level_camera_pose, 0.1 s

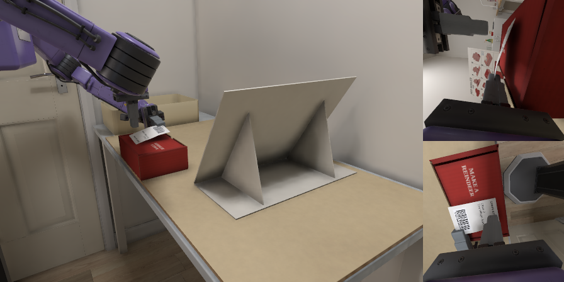R -244 212 832, 1 100 0, -86 0 -51, 0. L -178 239 907, 51 5 -86, 6 99 10, 0. Base. Camera 1112, -1 31 95, 100 2 0
R439553458501600500414500449000 L456560477551505414506599510000 B500500500

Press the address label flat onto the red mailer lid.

L455562477551505414506599510002
